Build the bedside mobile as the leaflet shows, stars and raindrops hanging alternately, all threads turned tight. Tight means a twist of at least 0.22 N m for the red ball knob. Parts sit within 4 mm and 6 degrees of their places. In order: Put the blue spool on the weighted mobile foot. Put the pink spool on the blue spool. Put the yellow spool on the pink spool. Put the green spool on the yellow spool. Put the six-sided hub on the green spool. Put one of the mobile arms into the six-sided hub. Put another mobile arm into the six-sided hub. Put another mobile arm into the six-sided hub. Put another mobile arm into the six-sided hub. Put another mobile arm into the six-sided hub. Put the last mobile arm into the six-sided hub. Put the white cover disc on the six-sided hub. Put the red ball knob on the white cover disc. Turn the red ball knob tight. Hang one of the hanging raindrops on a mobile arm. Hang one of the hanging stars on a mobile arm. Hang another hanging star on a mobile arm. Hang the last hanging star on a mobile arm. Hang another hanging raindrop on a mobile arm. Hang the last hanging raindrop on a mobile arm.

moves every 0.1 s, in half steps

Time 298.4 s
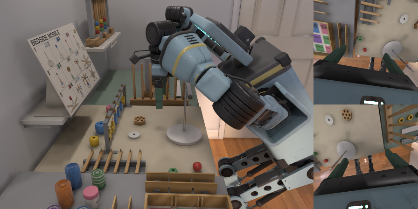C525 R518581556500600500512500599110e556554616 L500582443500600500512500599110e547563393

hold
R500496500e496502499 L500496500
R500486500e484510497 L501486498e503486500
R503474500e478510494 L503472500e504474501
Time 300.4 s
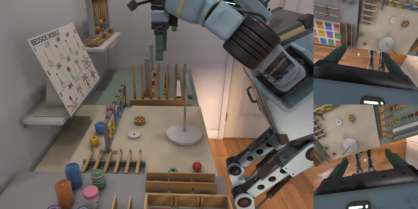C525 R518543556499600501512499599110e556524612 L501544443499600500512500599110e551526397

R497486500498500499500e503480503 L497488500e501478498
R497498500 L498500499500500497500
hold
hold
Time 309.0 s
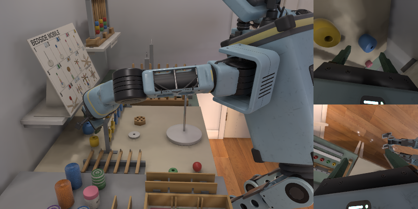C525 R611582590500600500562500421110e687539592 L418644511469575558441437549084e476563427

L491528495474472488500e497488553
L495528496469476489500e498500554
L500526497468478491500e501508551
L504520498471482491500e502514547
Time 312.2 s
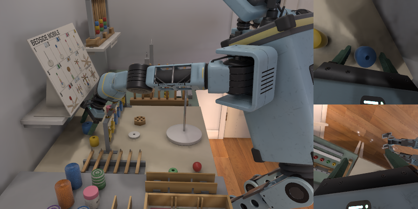C525 R611582590500600500562500421110e687539592 L409652516452588493446477581084e482572467

L503510505483520496500
L505510504484520494500
L505508504487520494500
L505506504488518495460
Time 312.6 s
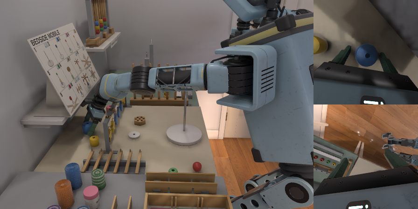C525 R611582590500600500562500421110e687539592 L410655517455589490459489590084e485576471

L502504501494510498460
L500504500498502499460
L498502499500500500460
L500502500500500500490
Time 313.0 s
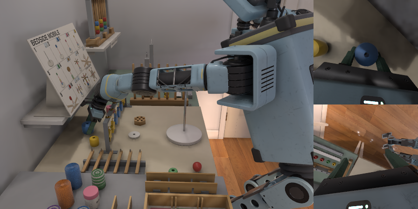C525 R611582590500600500562500421110e687539592 L411655517455589489463492592056e486577472

L500502500500500500490
L500502500500500500490
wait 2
L500496503505488504500
L499488504510476506500
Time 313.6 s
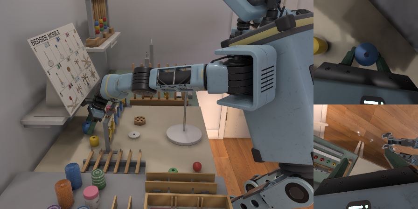C525 R611582590500600500562500421110e687539592 L411655517454588489457490590056e486577473

L498484506515468507500
L498484509516464509500
L504488514520466504500
L508492518527472499500
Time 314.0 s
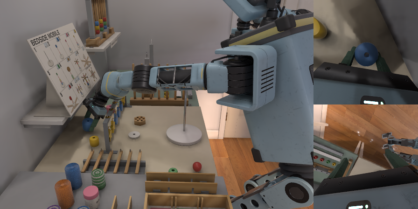C525 R611582590500600500562500421110e687539592 L411652520454588489437476574056e486575474

L510496519534478498500
L510498519539486494500
L510496519542494491500
L511496518540500490500
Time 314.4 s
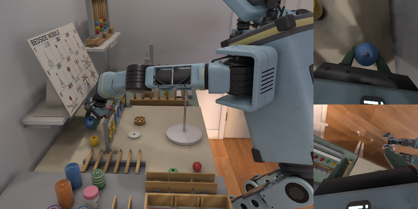C525 R611582590500600500562500421110e687539592 L413651523458590508429461559056e481571464

L513494519539506492500
L514490517539510494500
L515486516538514496500
L515484516535518496500
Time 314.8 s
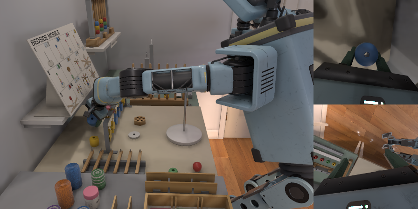C525 R611582590500600500562500421110e687539592 L416649528464584540432447550056e477571450

L517480514531522501500
L515476513527526505500
L516474512522530508500
L515476510517532514500
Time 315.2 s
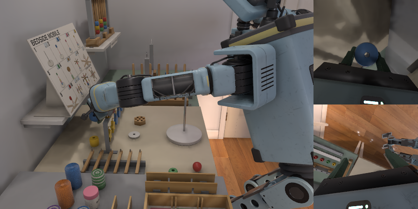C525 R611582590500600500562500421110e687539592 L420643531471573562445434552056e477573439

L515476510513532519500
L515478507510530522500
L515478507506530524500
L515476507503530524500
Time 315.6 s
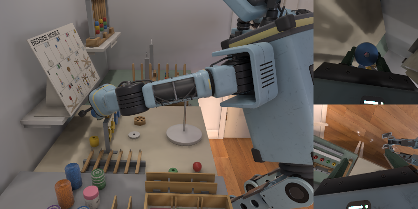C525 R611582590500600500562500421110e687539592 L423638532475564573470424557056e477576433

L516470506497530524500
L517462504495530524500
L517460504492524522500
L516464503490514515500
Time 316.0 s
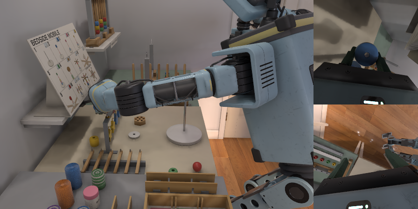C525 R611582590500600500562500421110e687539592 L426630533479564574495424564056e477574429

L510478501493506508500
hold
L500500500
hold
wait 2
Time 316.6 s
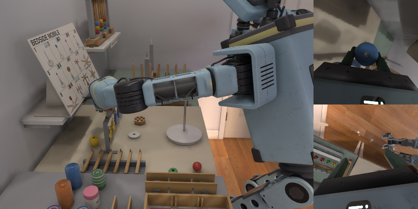C525 R611582590500600500562500421110e687539592 L427629533479565573498425566056e477572429

hold
L502498501
hold
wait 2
L507480501496502502500
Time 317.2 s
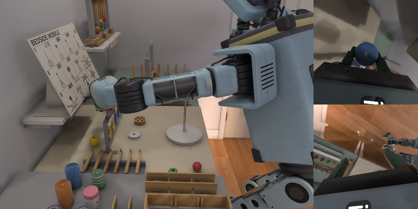C525 R611582590500600500562500421110e687539592 L428628534479565573498425566056e477572429

L514458502490502502500e494464500
L520438501484500500500
L523428501481498497500
L523432498484496497500
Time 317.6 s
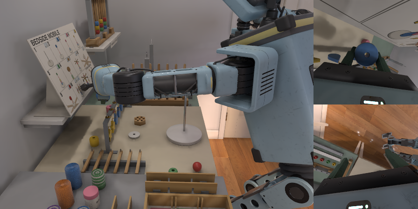C525 R611582590500600500562500421110e687539592 L432616534479572566498432573056e476563429

L525442498489492498500
L538454490489482498500
L554462481487470499500
L566468473485460503500
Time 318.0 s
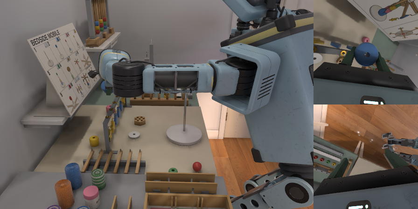C525 R611582590500600500562500421110e687539592 L440605532471578555487439578056e476557427

L576472468482454503500
L582474463480448499500e500466521
L588476460477442496500
L595476458477440493500
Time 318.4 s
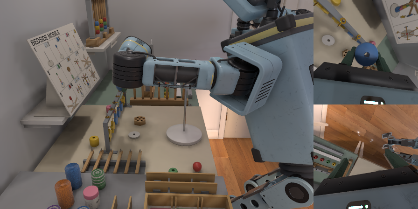C525 R611582590500600500562500421110e687539592 L458599523455584529456451575056e476550431

L600476455477438493500
L603474454477436490500e508464570
L606476454479436487500e514456570
L607476455479436484500e520442562
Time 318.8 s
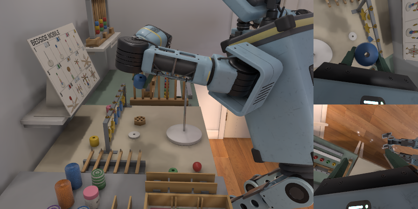C525 R611582590500600500562500421110e687539592 L480594513455589493423465553056e478542444

L609476457482436481500e529426555
L613476458483436480500e534422543
L615476459484434478500e529438528
L618478462488432477500e520464517
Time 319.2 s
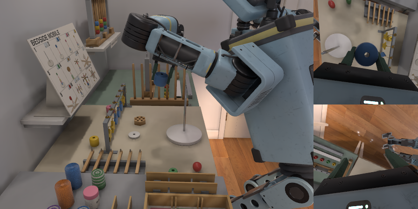C525 R611582590500600500562500421110e687539592 L503589504477591466403480513056e484527453

L617482466491432477500e509484508
L611490472494438476500
L602498480496444478500
L580504487497454482500
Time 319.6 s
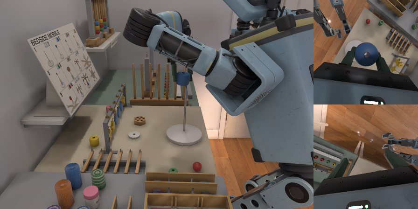C525 R611582590500600500562500421110e687539592 L527587498508590458405494468056e485525454

L558504494499468486500
L533502499499482492500
hold
hold
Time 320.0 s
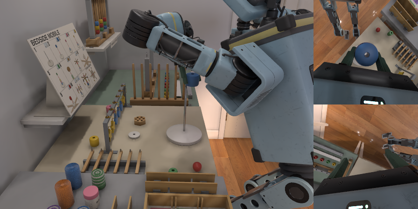C525 R611582590500600500562500421110e687539592 L534587497520589460411499454056e485526453

hold
L491500516500500497508
L482502532
L479502537498502499500
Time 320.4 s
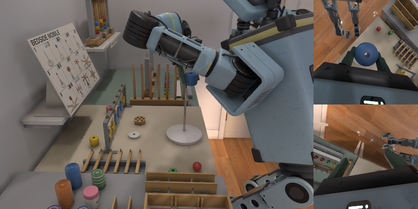C525 R611582590500600500562500421110e687539592 L532587500521589460411500454056e485527455

L481504534
L489510522
L494516510
L497520503
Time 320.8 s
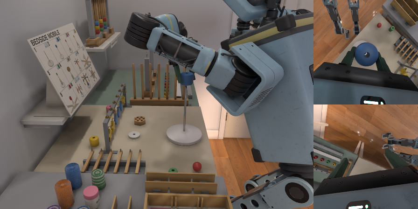C525 R611582590500600500562500421110e687539592 L530589505521589459411500455056e485529459

L500522500
L500528500
L502534501
L502546501
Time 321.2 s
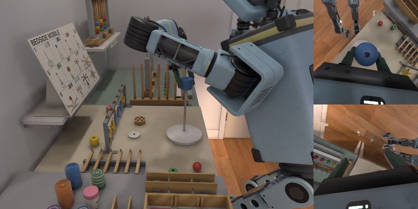C525 R611582590500600500562500421110e687539592 L529596506521589459411500455056e484532460

L501554498497500497500
L501556498487500491500
L503554497475500486500
L503554497466500484500
